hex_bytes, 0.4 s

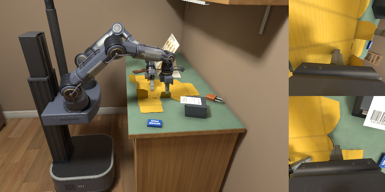R 151 556 1031, 7 100 1, 11 1 -99, 0. L 65 610 1168, 8 76 -65, 7 -65 -76, 0. Base. Camera 626, 1 50 87, 100 -2 0

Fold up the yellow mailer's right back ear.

7F85908C58FB80680FFFF8017FC7FE800800800FFF800800800
